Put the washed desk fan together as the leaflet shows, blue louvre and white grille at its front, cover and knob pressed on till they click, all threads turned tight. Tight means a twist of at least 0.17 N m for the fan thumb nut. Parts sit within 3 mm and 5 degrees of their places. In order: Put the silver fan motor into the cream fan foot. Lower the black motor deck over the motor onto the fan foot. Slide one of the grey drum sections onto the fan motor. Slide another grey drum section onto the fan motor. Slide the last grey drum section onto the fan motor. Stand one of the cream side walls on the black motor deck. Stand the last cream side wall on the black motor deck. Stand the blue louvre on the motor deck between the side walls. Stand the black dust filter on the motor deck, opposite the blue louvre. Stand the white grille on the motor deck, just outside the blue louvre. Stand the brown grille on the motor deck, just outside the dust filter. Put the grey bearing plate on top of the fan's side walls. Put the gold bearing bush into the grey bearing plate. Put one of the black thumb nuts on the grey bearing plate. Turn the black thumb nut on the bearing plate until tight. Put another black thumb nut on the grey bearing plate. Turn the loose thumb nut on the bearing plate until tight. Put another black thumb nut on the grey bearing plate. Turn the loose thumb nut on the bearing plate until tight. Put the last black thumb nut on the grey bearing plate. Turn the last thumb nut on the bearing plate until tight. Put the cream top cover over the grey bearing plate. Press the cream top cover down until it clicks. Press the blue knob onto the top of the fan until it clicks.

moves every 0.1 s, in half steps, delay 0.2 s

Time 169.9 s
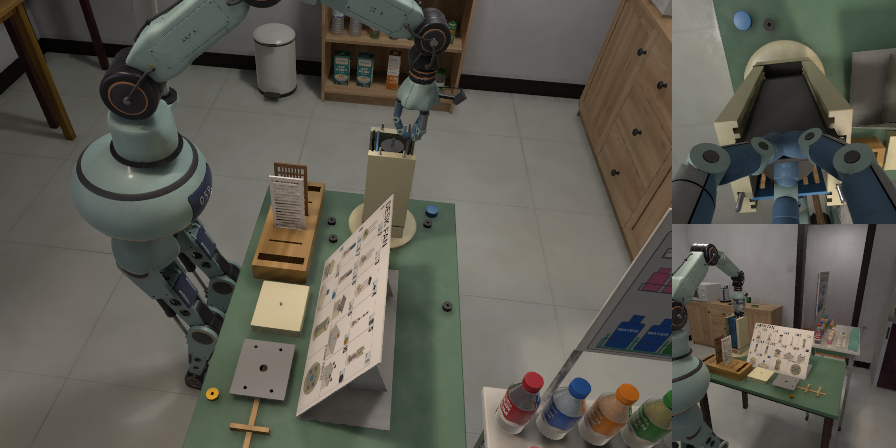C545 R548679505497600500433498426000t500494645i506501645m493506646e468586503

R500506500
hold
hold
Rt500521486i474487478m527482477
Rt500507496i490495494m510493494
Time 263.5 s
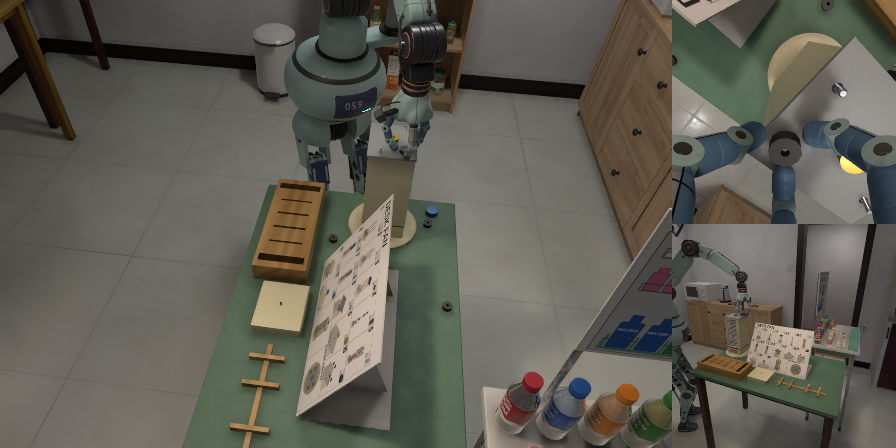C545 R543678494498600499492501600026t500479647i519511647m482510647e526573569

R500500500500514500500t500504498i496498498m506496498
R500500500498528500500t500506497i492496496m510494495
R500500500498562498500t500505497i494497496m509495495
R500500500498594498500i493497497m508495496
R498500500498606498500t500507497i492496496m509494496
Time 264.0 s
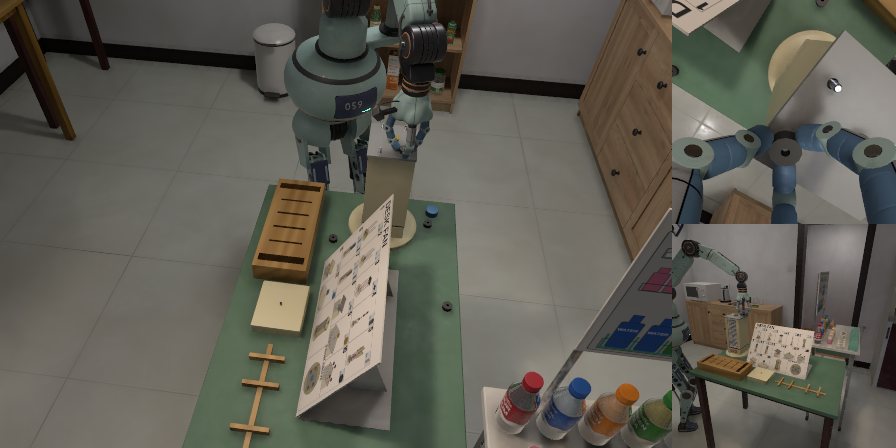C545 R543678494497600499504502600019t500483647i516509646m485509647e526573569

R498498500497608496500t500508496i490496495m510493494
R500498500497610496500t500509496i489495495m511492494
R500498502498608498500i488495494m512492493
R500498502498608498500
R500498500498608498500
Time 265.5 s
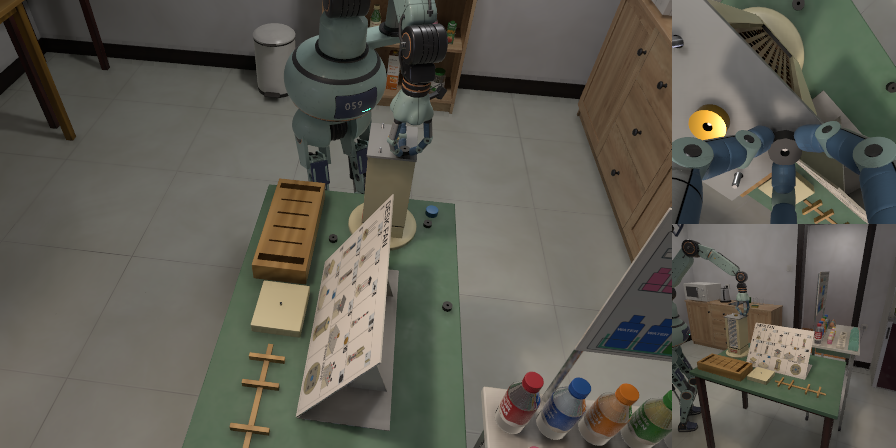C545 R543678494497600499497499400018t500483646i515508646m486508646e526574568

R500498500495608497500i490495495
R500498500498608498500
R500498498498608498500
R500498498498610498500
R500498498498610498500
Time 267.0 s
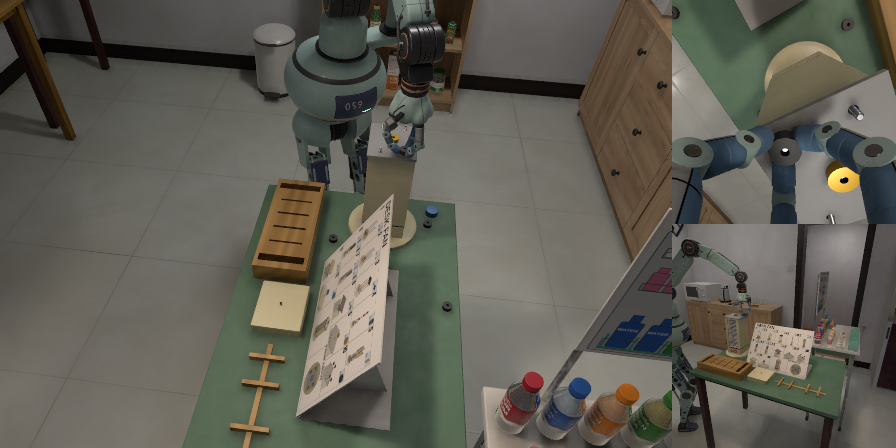C545 R544678494499600499456501590018t500483646i516508646m486508646e525573569

R498496500500486500500t500501500i499500500m501500500
R498498500500450502500t500498500i502501500m498501500
R498498500500416502500t500496500i504502500m497502500
R498498500500400502500t500493499i507504500m494505499
R498500500500396502500t500493500m494505499
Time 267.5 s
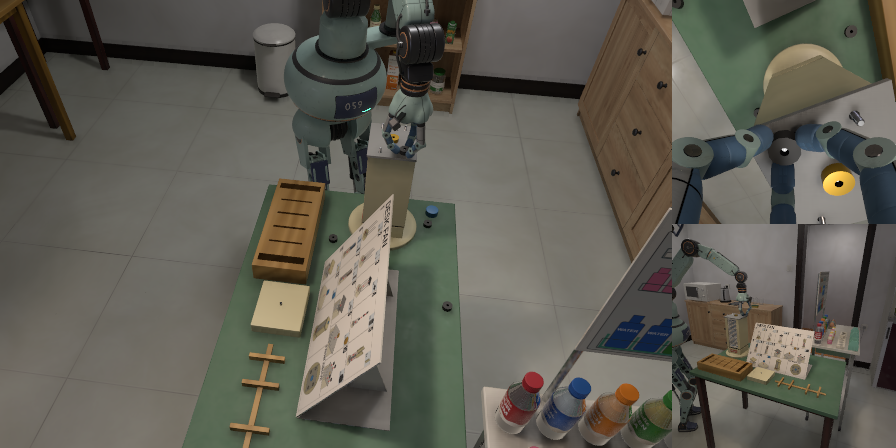C545 R543678494499600498442501581021t500482647i516509646m483508647e525573569

R498500500500396502500i503502500m496503500
R498500500500398502500t500498500
R498500500500398502500
R500500500502398502500
R500500500503398504500
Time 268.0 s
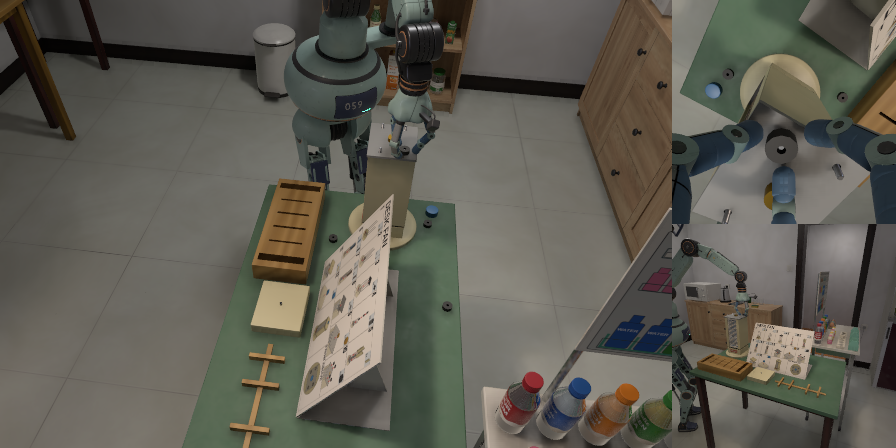C545 R543678494499600498400499498035t500474647i522512646m477513647e525573569

R500500500500396502500
R500500500500396502500
R500500500500398502500
R500500500500398502500
R500500500500398502500
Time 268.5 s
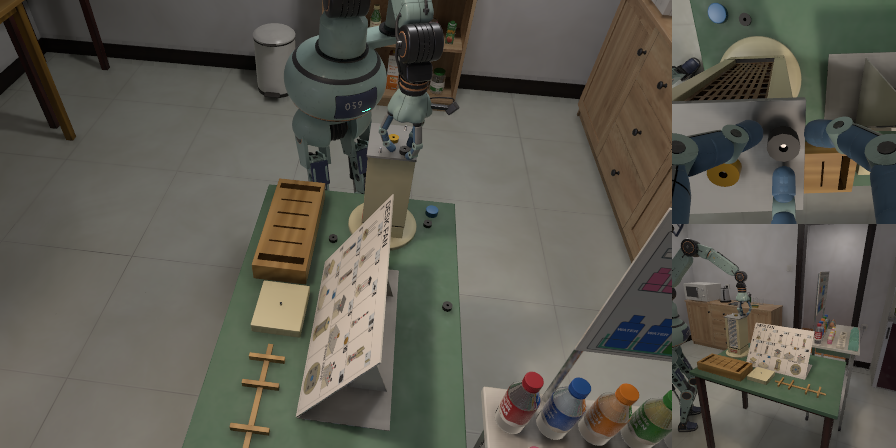C545 R543678494499600498454498411035t500474646i522512646m477513647e525573569

R500500500500398502500
R500500500502398502500
R500500500502398502500
R500500500500398502500
R500500500500396502500
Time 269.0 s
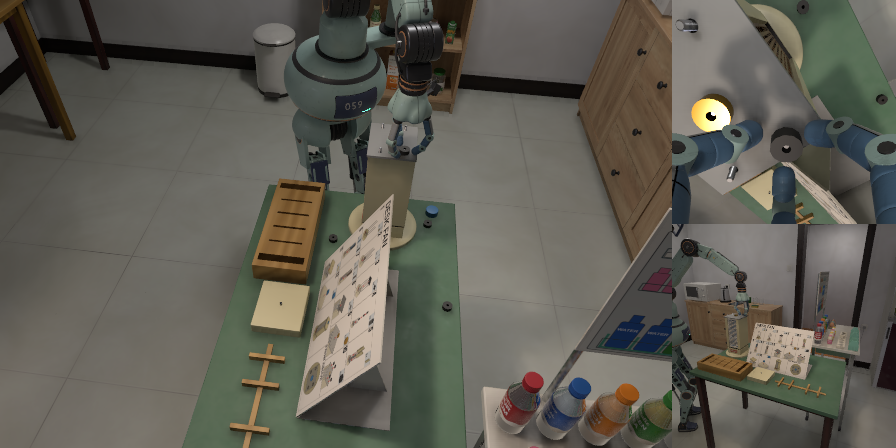C545 R543678494499600499548499412035t500474646i522512646m477513647e525573569

R500500500500398502500
R500500500500398502500
R500500500500398502500
R500500500500398502500
R500500500500398502500
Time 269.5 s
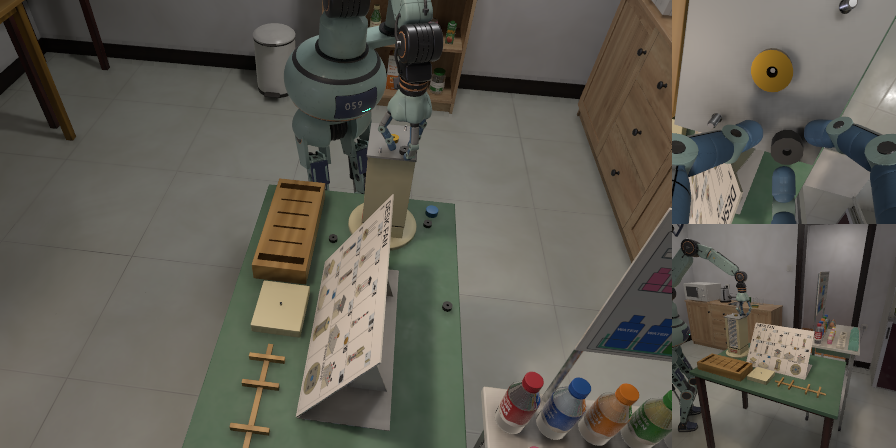C545 R543678494500600499600500491035t500474646i522512646m477513647e525573569

R500500500500398502500
R500500500500398502500
R500500500498398502500
R500500500498398502500
R500498500500398502500
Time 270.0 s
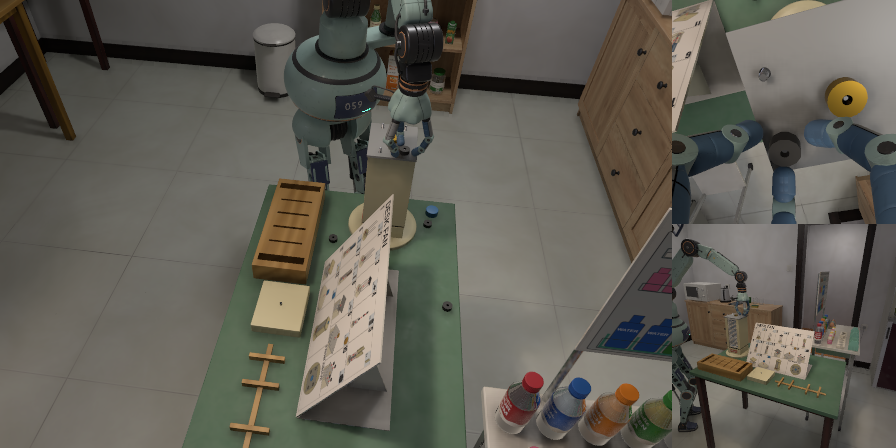C545 R543678494499600499564501577035t500474646i522512646m477513647e525573569

R500500500500404502500
R500500500500440502500
hold
hold
hold
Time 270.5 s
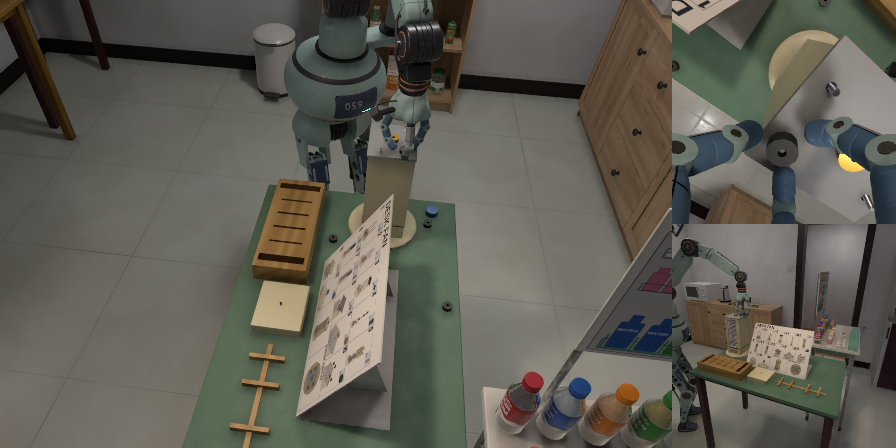C545 R543678494499600499495501600035t500474646i522512646m477513647e525573569

Rt500510500i492496500m505497500
hold
R500500500500502500500t500505500i496498500m505497500
R500500500500504500500t500503500i496498500m505497500
R500500500500510500500t500502499i498499499m503499499
R500500500500520500500t500506498i494496497m506496497
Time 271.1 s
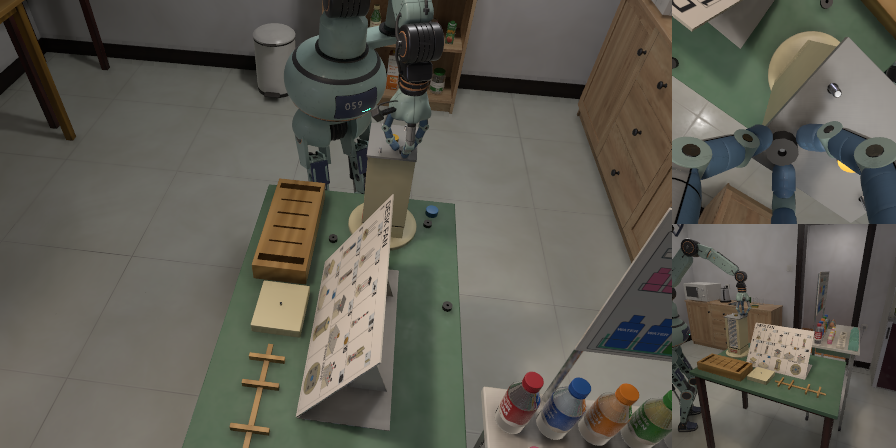C545 R543677494499600499495501600022t500482647i516509646m482510647e525573569

R500500500500544498500t500505498i495497498m505497497
R500500500500578498500t500505498m505496497
R498500500500600498500t500506497i494497497m505495496
R498500498500608498500t500507497i493496496m507493496
R500500498500608498500t500507497i492496496m508492496
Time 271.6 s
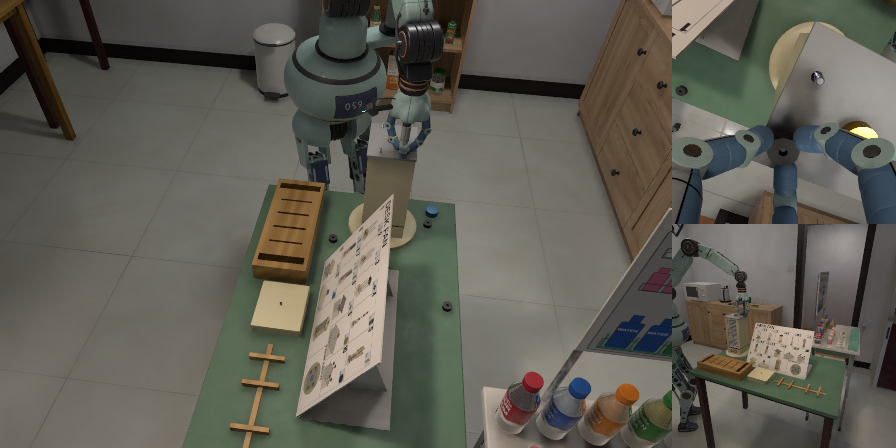C545 R543678494499600499540502592019t500483646i514508646m484511646e525573569

R500500498500608498500t500508497i491494496m510491495
R498498498498610498500t500508496i490493494m510491494
R498498498498610498500
R498500500500608498500i489493494m510490494
R498500498500608498500m509490494
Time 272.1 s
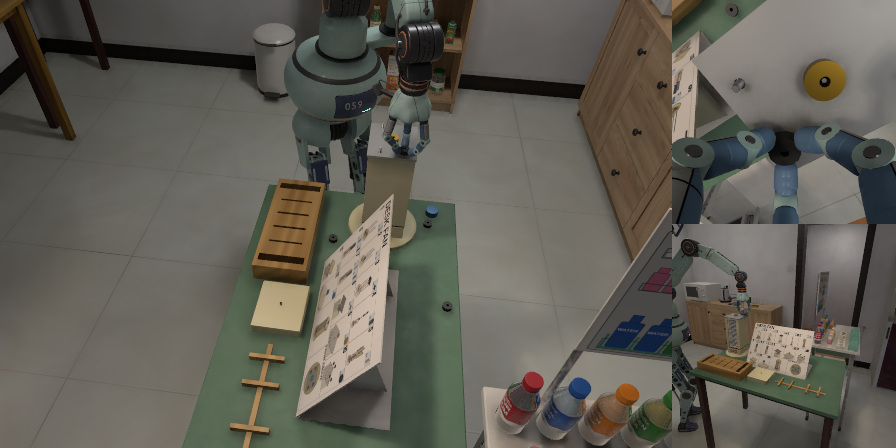C545 R543678494499600498597501523018t500484646i514509646m484511646e525573569

R498498498500608498500
R498498500498608498500
R498498500498610498500
R498498500500608498500
R498500500500610498500
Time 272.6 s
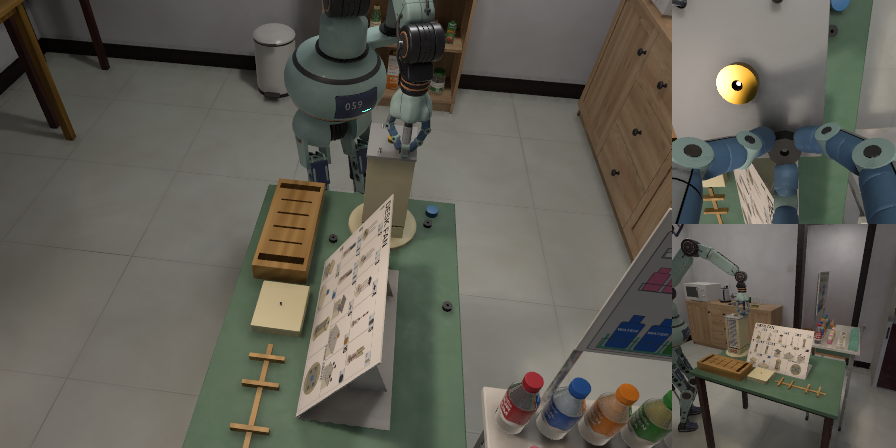C545 R543678494499600498563500422018t500484646i514508646m485511646e525573569

R498498500498610498500
R498498502498610498500
R498498502499608496500i488495494m508489494
R498498502499608496500
R498498502500608498500
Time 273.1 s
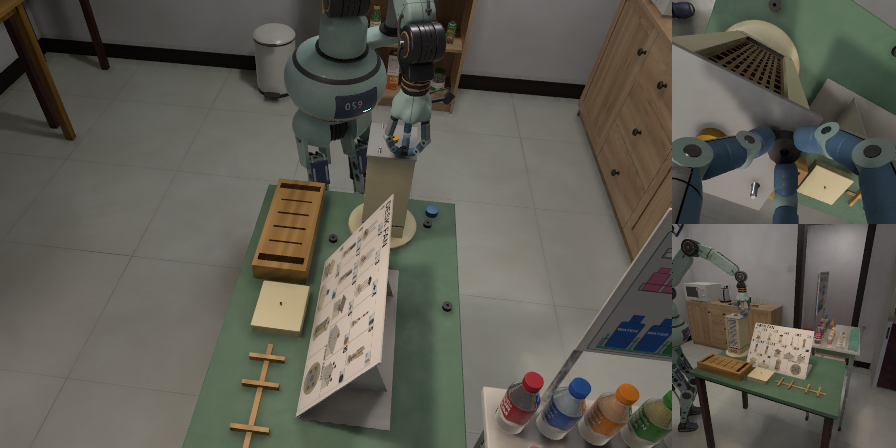C545 R543678494498600499475498403018t500484646i515508646m485511646e525573569

R498498502500608498500
R498498502500610498500
R500498502500610498500
R500498502500608498500
R501498504500608498500
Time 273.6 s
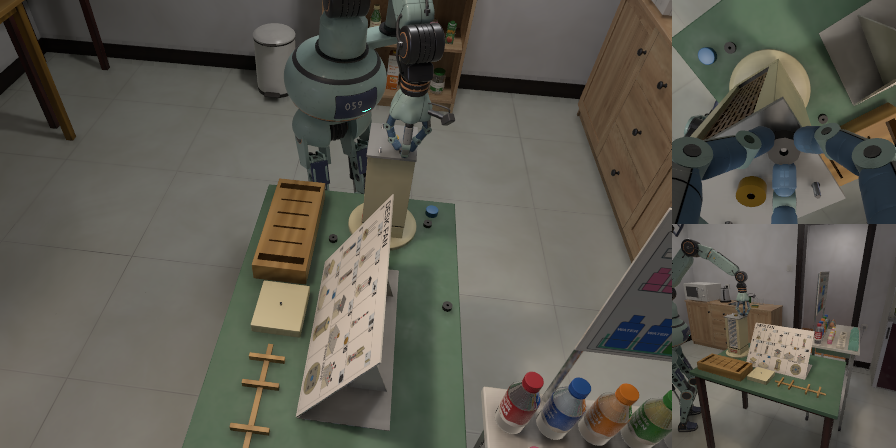C545 R543678494499600499404499472018t500484646i514509646m484509646e525573569

R502498502500610498500
R502498502500608498500
R502498502500608498500
R504498501500584498500
R504498499500540500500
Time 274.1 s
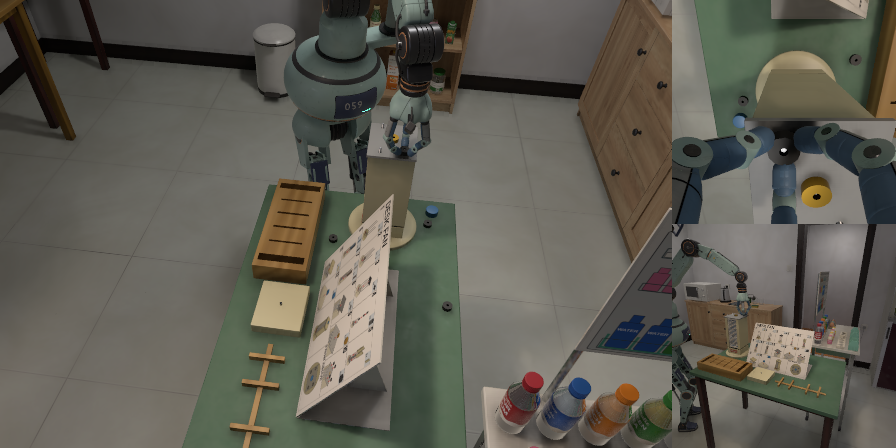C545 R543678494500600499426501568018t500484646i514509646m484509646e525573569

R504498499500510500500
hold
hold
R500500500500500500500
Ri489493494m508491495
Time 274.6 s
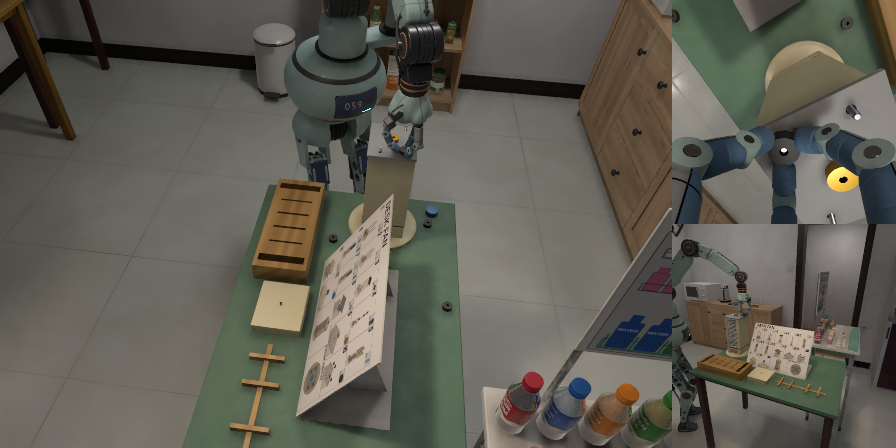C545 R543678494499600499458501591018t500484646i514509646m484509646e525573569

hold
hold
R504498499500494500500t500505498i494496497m505495497
R506496499500482500500t500501500i499499500m501499500
R504498499500450500500t500498500i501501500m499501500
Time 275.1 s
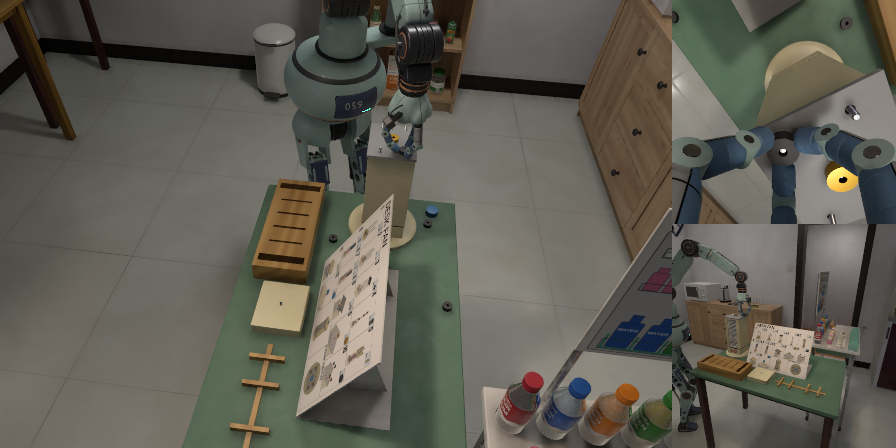C545 R543678494499600499458501591018t500484646i514508645m484509646e525573569

R504498499500416502500t500496500i503501500m497502500
R502500500500398502500t500493500i505502500m495503500
R500500500500396502500t500493500i507502500m495503500
R498500500500396502500i505502500
R500500500500398502500
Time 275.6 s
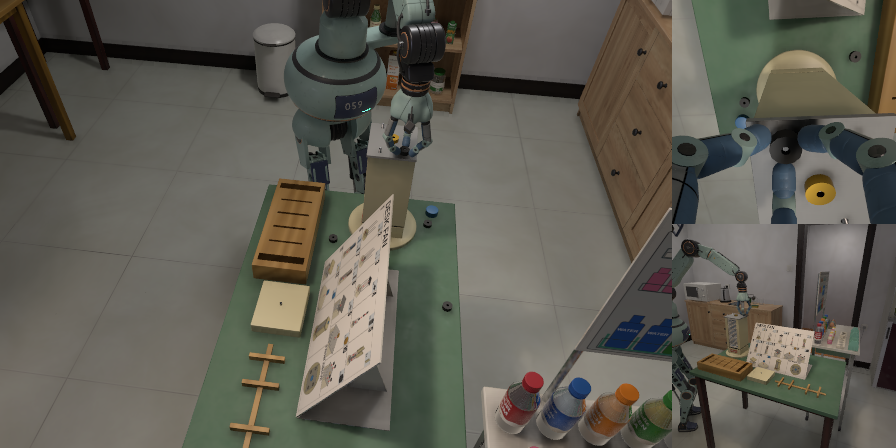C545 R544678494499600499417500555025t500479646i517511646m481511646e525573569

R500502500500396502500
R500502500500396502500
R500500500500398500500
R500500500502398502500
R500500500500396502500
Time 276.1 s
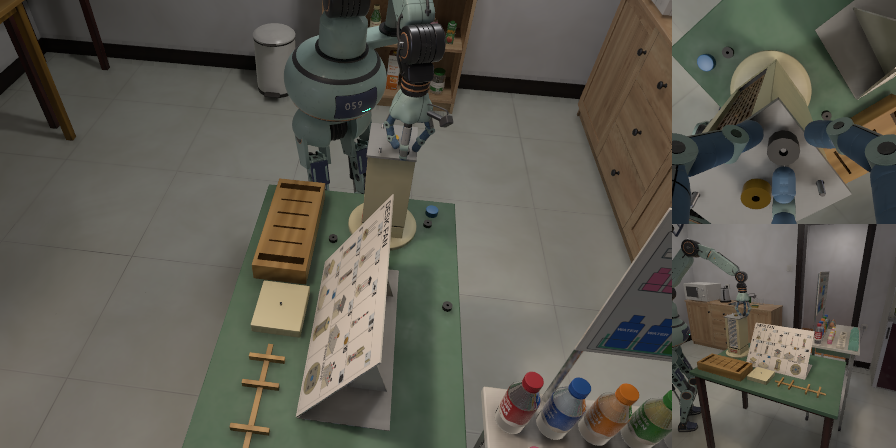C545 R543678494499600498412498452035t500475646i522513646m478513646e525573569

R500500500500398502500
R500498500500398502500
R500500500500396502500
R500500500500396502500
R500500500500398502500
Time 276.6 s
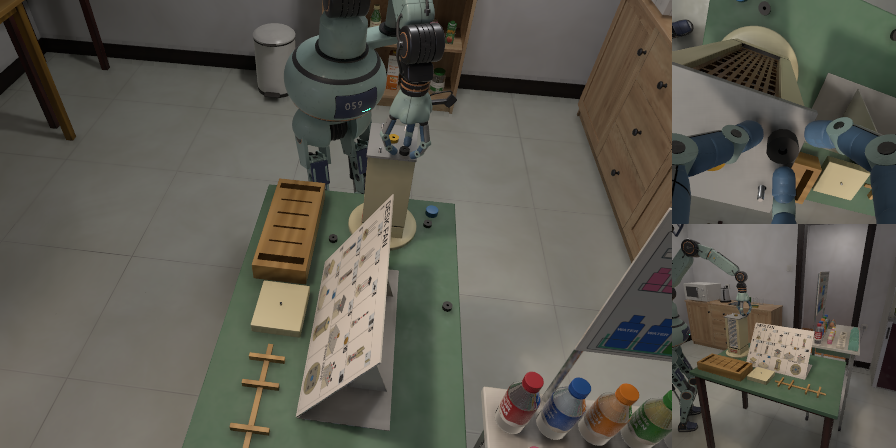C545 R543678494499600499481498402035t500475646i522513646m478513646e525573569

R500500500500398502500
R500500500500396502500
R500500500500398502500
R500500500500398502500
R500500500501396504500
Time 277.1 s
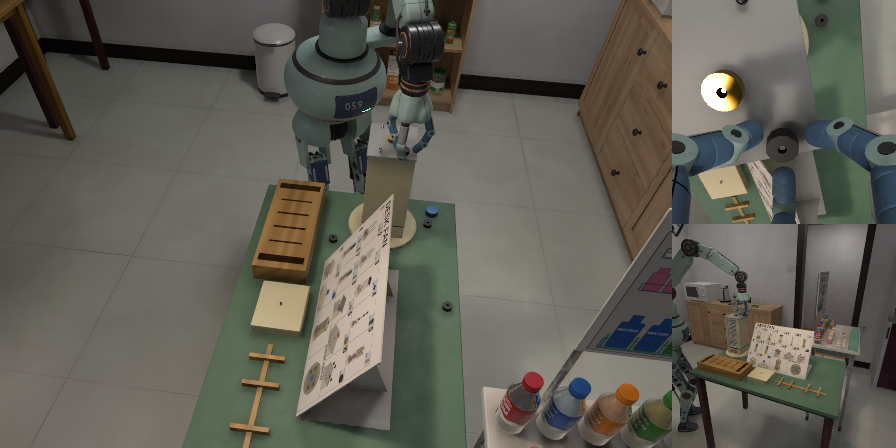C545 R544678494500600498577499437035t500475646i522513646m478513646e525573569

R500500500501396504500
R500500500500398502500
R500500500500398502500
R500500500500396502500
R500500500500398502500
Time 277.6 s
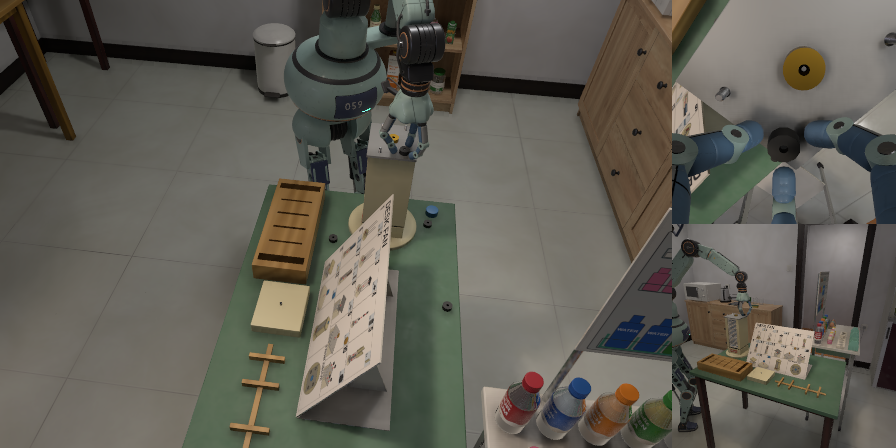C545 R543678494499600499596501529035t500475646i522513646m478513646e525573569

R500500498500398502500
R500500500500398502500
R500500500500398502500
R500500500500404502500
R500500500500440500500
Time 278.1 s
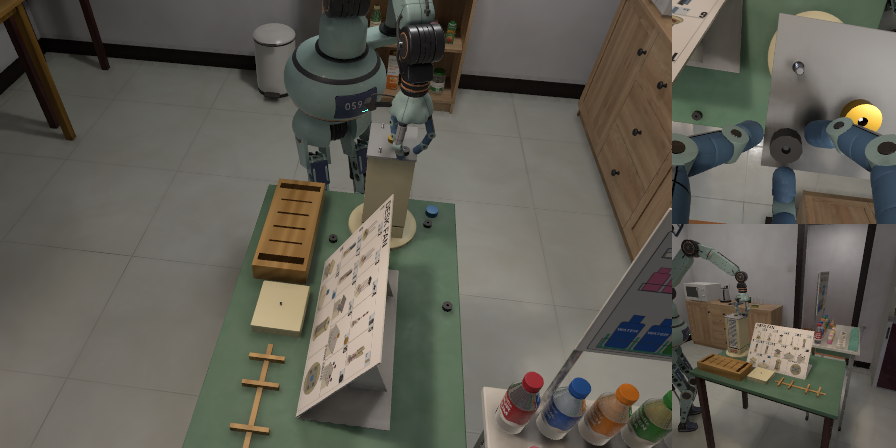C545 R543678494499600499539501592035t500475646i522513646m478513646e525573569

R500500500500480500500
hold
hold
Rt500505500i496497500m504498500
Rt500501500i499499500m501500500
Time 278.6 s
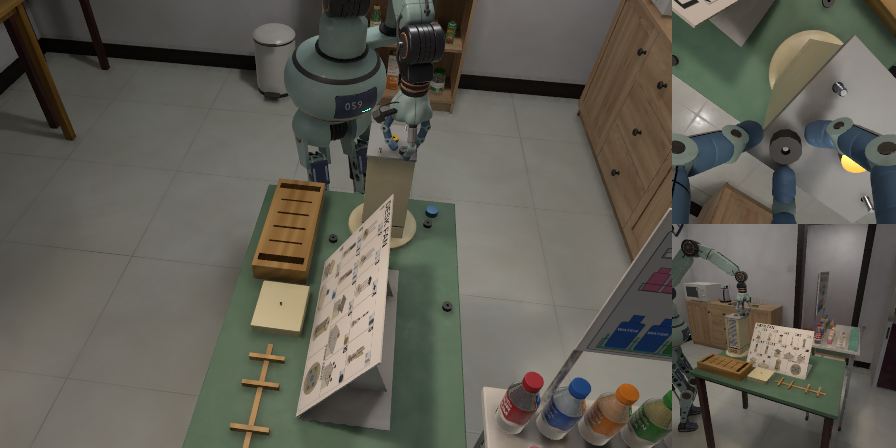C545 R543678494499600499494501600035t500475646i522513646m478513646e525573569

R500500500500502500500t500504499i495497498m505497498
R500500500500504500500t500504500i496498500m503498500
R500500500500506500500t500503501i497498501
R500500500500514500500t500503501
R500500500500528500500t500504501i497498501m503498501
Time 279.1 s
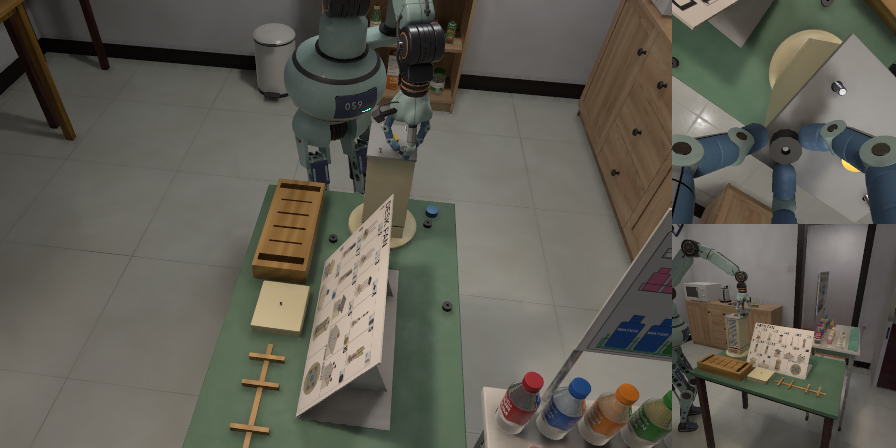C545 R543678494499600499496501600025t500480646i517510646m482511645e525573569

R500500500500562498500
R500500500500592498500t500501499i498500499m501499500
R500500500500604498500t500503498i494498497m503498498
R500502500500608498500t500506497i489496495m507495496
R500500498500610498500t500509496i486494493m510494494
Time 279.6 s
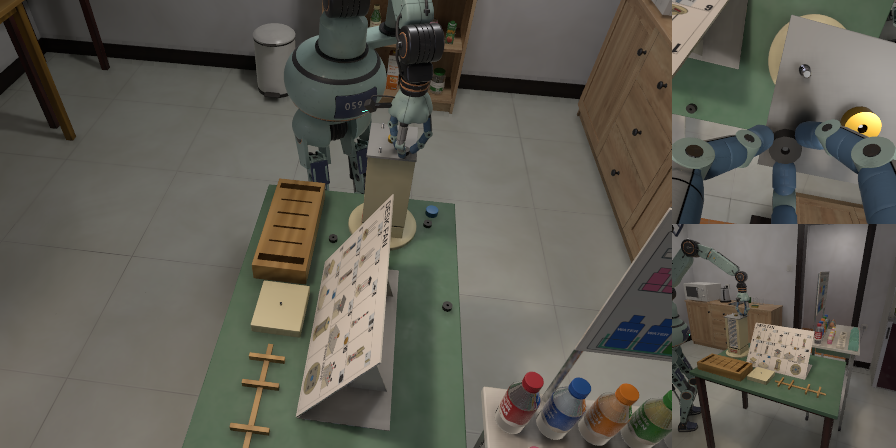C545 R543678494499600499549501587021t500483647i517508647m484510647e525573569

R500500498500608498500m510493494
R502500498500608498500
R502498498500610498500
R500498498500610498500i486496494
R500498498500608498500
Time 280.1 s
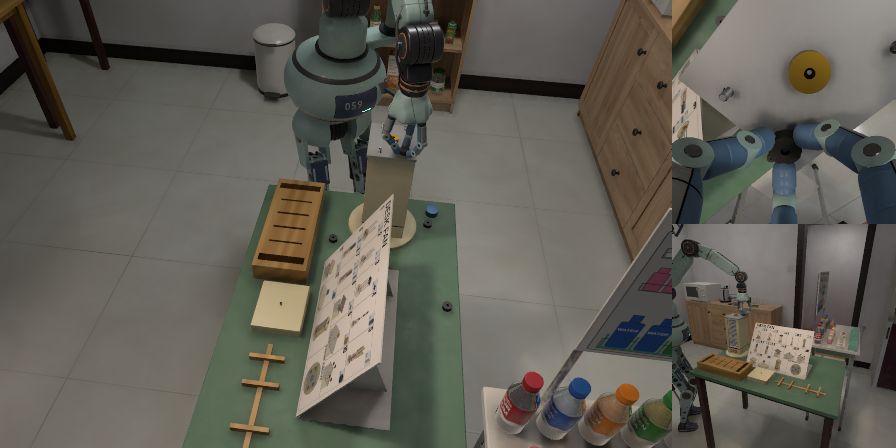C545 R543678494499600499600501492018t500484646i516507646m485509646e525573569

R500498498500608498500
R500498498500608498500
R500498498500608498500
R500498498500608498500
R500498498500610500500
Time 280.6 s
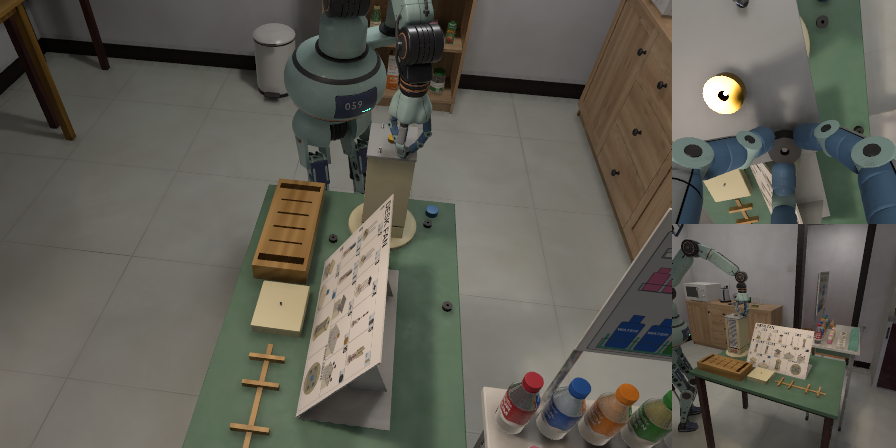C545 R543678494500600500545500411018t500484646i516507646m485509646e525573569

R498498498500608500500
R498498500498608498500
R498498500498610498500
R498498500500608498500
R498498500500608498500
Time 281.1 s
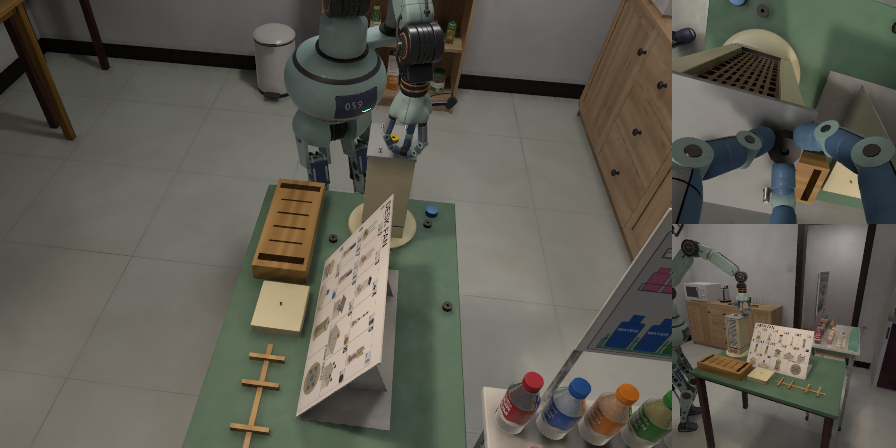C545 R543678494500600499455499411018t500484646i516507646m485508646e525573569

R498498500500610498500
R500498500500610498500
R500498500500608498500
R500498500500608498500
R498498502500608498500
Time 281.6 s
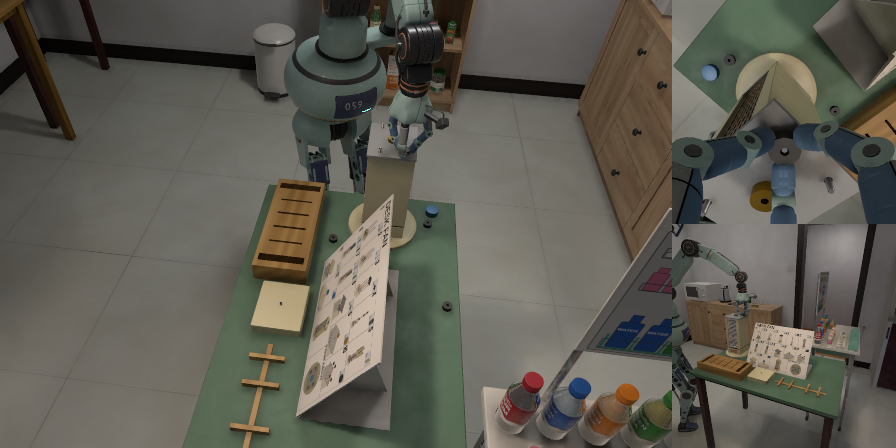C545 R543678494500600499400500493018t500484646i516507646m484509646e525573569

R500498502500608498500
R500498502500610498500
R500498502500600500500
R500498502500562500500
R500498502500522500500
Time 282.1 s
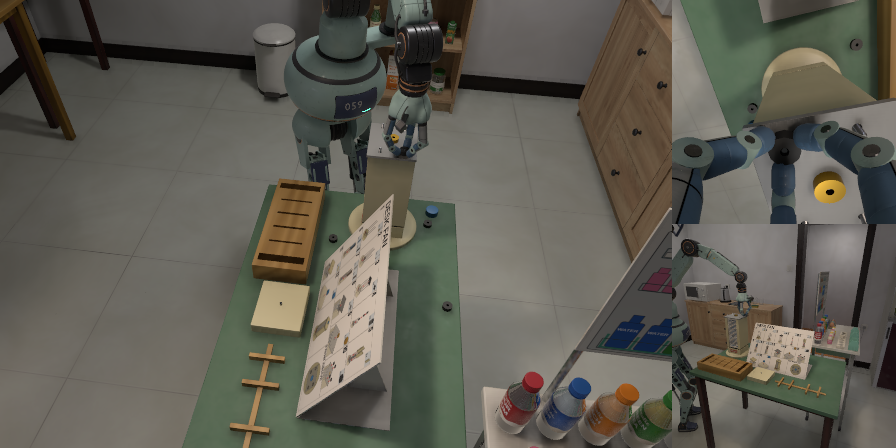C545 R543678494500600498442502581018t500484646i515507646m484508646e525573569

hold
hold
R502498502500494500500t500506497i490497495m508496496
R502498502500484500500t500502499i497499499m503499499
R500498502500450500500t500499500i501500500m499501500
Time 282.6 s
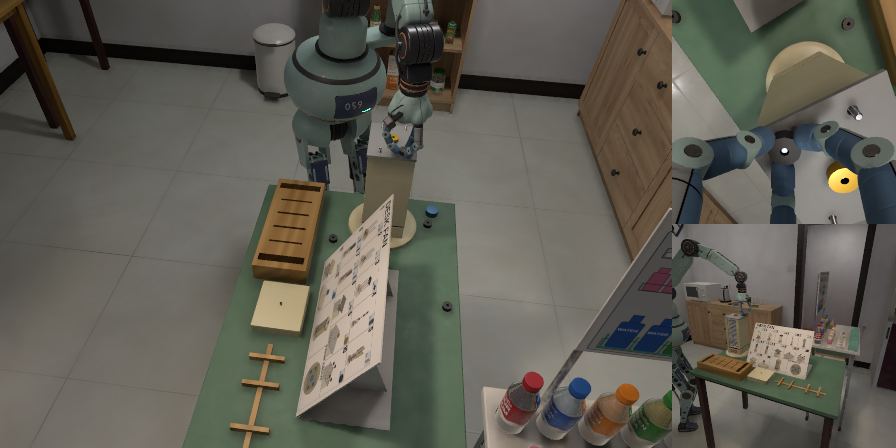C545 R543678494500600498458502591018t500484646i515507646m484508646e525573569

R500498502500416502500t500497500i503501500m497502500
R500500500500398502500t500495500i504502500m496503500
R500500500500396502500t500492500i506504500m494504501
R498500500500396502500i504504500m496502501
R498500500500398502500t500496500
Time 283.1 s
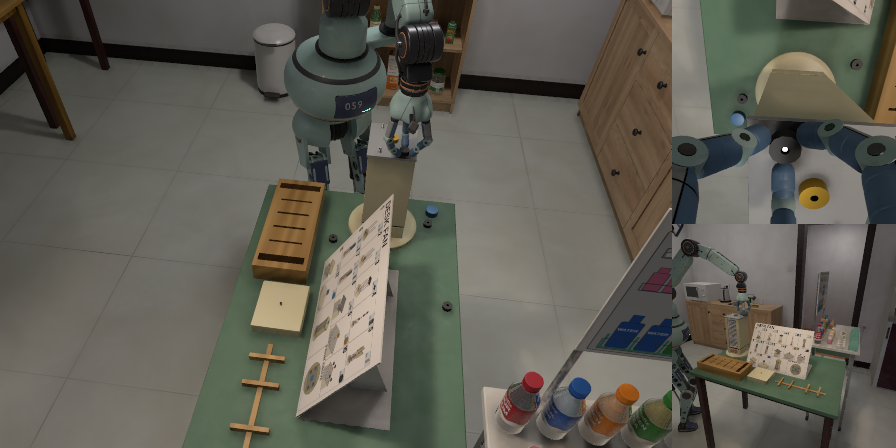C545 R543678494500600498407501537028t500478646i520510647m480511646e525573569

R498502500498398502500m500501500
R498502498498398502500m500501500
R500500500500396502500
R500500500500398502500
R500500500500396502500
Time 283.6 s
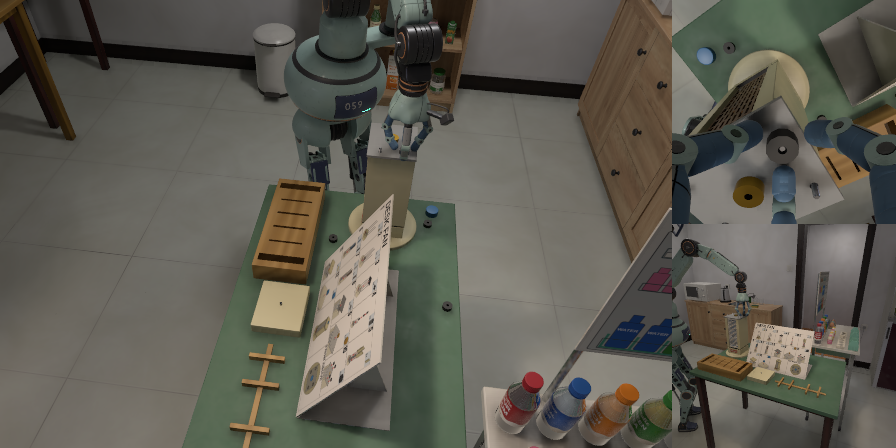C545 R543678494500600498417499444035t500474646i522513647m478513647e525573569

R500500500500398502500
R500500500500396502500
R500500500498398502500
R500500500498398502500
R500500500501396504500
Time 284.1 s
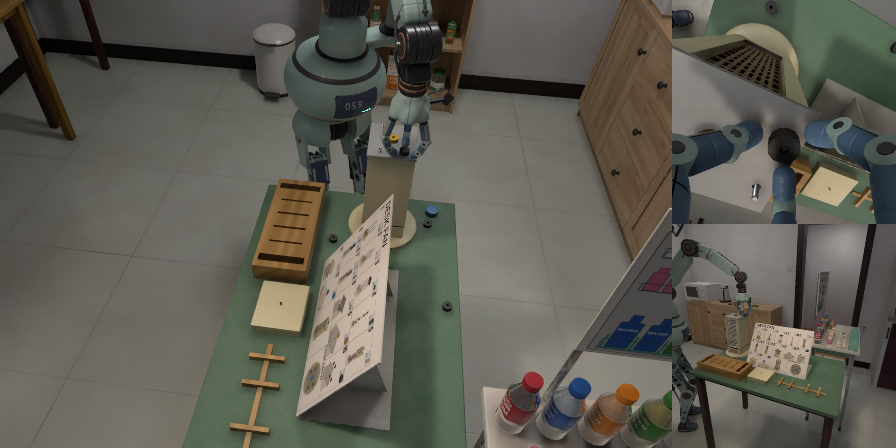C545 R543678494500600499490499400035t500474646i522513647m478513647e525573569

R500500500501396504500
R500500500500396502500
R500500500500398502500
R500500500500398502500
R500500500500398502500
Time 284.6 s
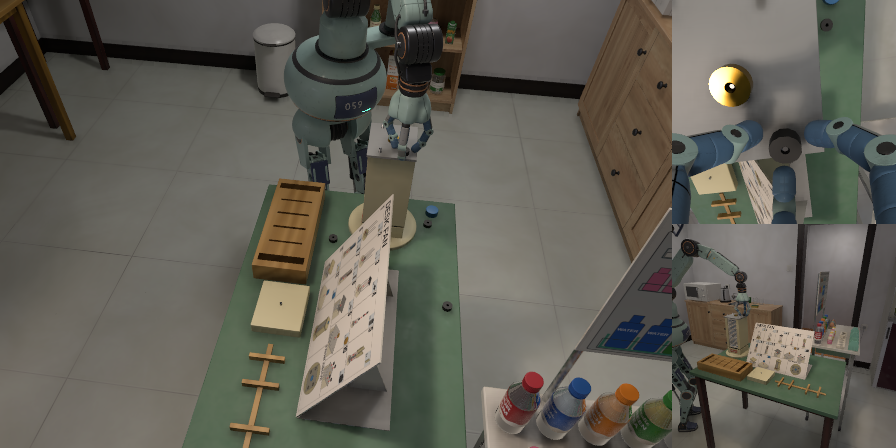C545 R543678494500600498578499437035t500474646i522513647m478513647e525573569

R500500500498398502500
R500500500498396502500
R500500500500398502500
R500500500500396502500
R500500500500396502500
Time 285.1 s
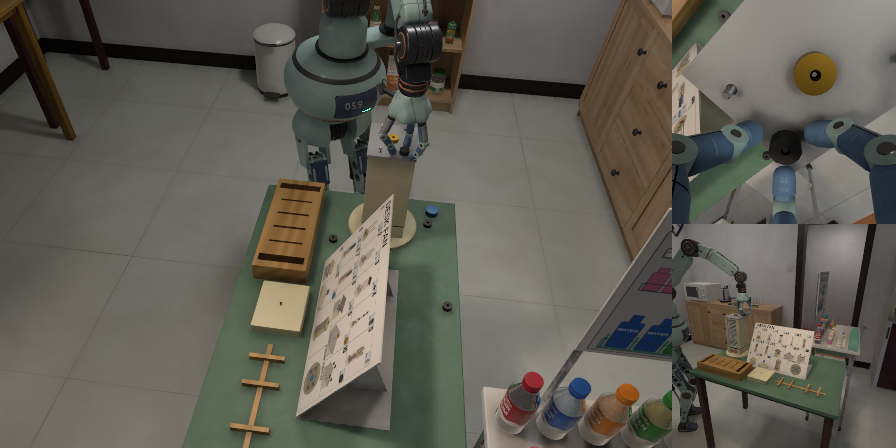C545 R543678494500600498596500529035t500474646i522513647m478513647e525573569

R500500500498398502500
R500500500498398502500
R500500500498396502500
R500500500500404502500
R500500500500440502500
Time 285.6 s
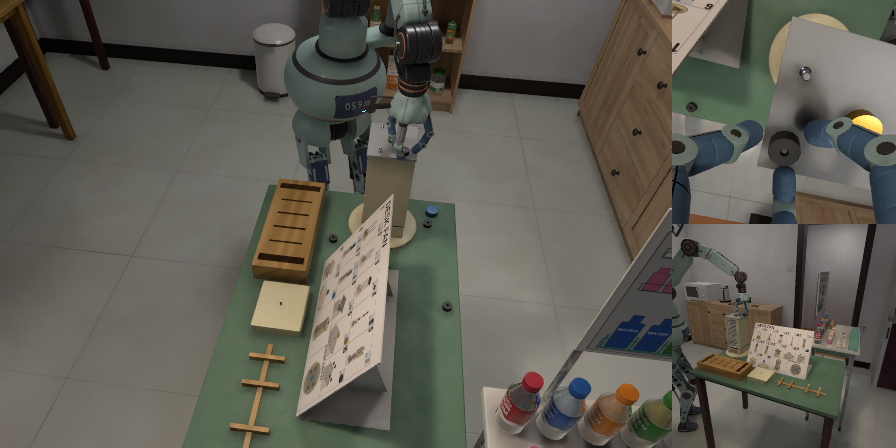C545 R543678494500600498521502598035t500474646i522513647m478513647e525573569

hold
R500500500500496500500
hold
hold
Rt500505500i496497500m504497500
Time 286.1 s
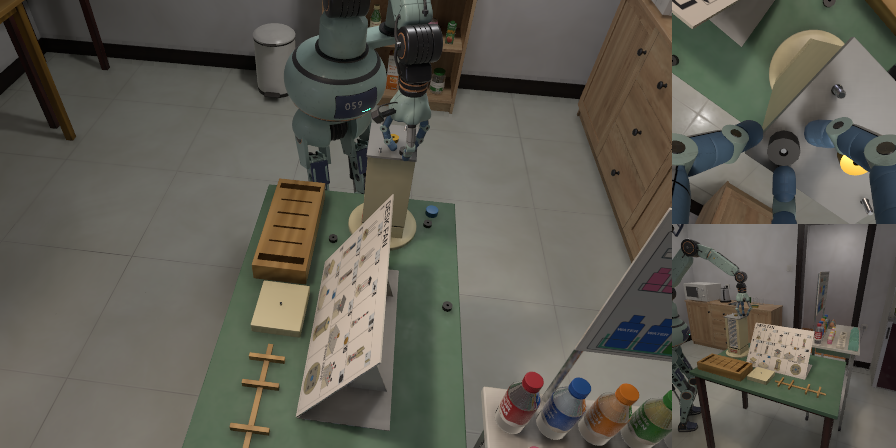C545 R543678494500600499493501600035t500474646i522513647m478513647e525573569

R500500500500502500500t500510500
Rt500507500i496498500m504497500
R500500500500504500500t500504500i495498500m505498500
R500500500500506500500t500499500i495498500m504498500
R500500500500514500500t500504498i495497497m505497497
R500500500500528500500t500510496i490494494m511493494
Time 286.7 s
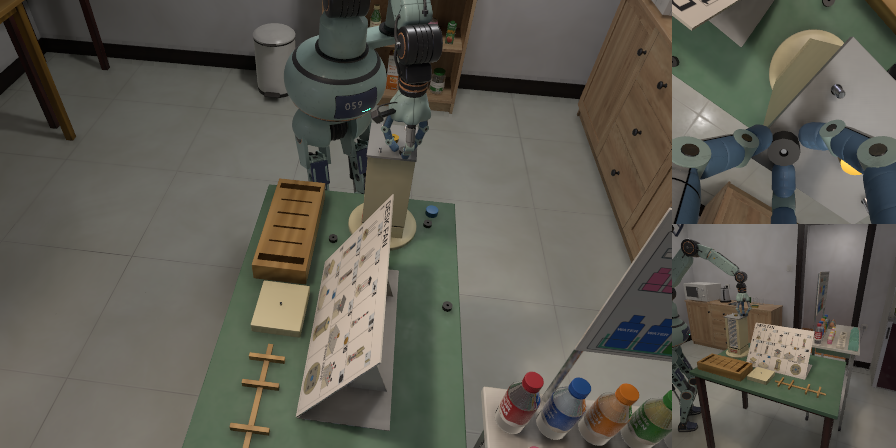C545 R543678494500600499496501600022t500482646i517510647m483510647e525573569

R500500500500560498500t500508497i492496495m509495495
R500498500500590498500t500508497i490496495m510494495
R500498500500602498500t500509496i488495494m512492493
R500498500500604498500t500511495i486494493m514490492
R500498500502604498500t500512494i484493491m515489490
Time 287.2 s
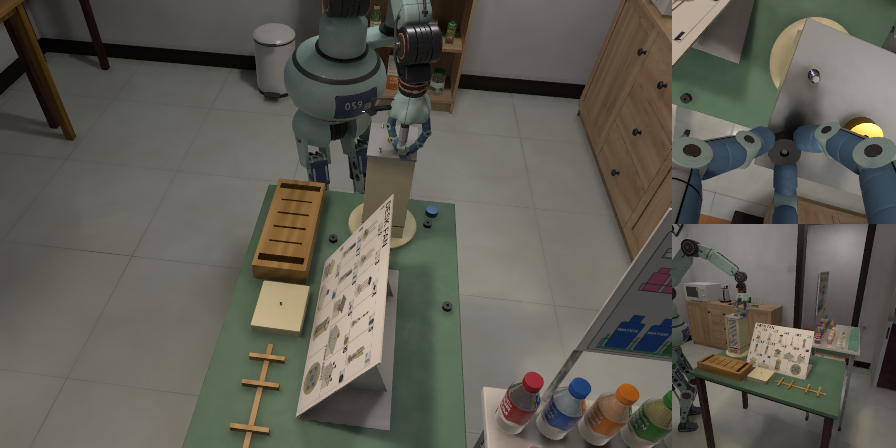C545 R543678494500600498539502592018t500484646i515508645m485510646e525573569

R500498500502606498500t500513493i482492489m517487489
R500498500500604498500t500514493i481491489m518487488
R500498500500604498500i481492489
R500498500500604498500
R500498498500604498500
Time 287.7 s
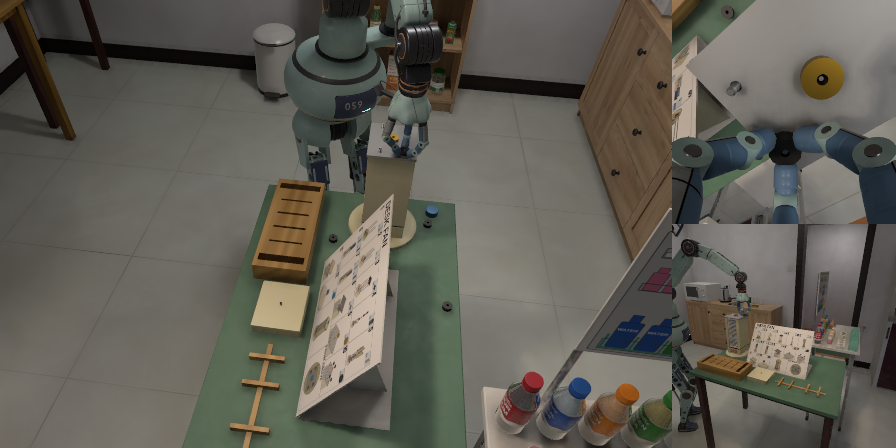C545 R543678494500600498600500508017t500485645i515508645m486510646e525573569

R500498498499606496500
R500498498499604496500
R498498498500606498500t500514493i480493489
R498498498502606498500
R498498500502606498500
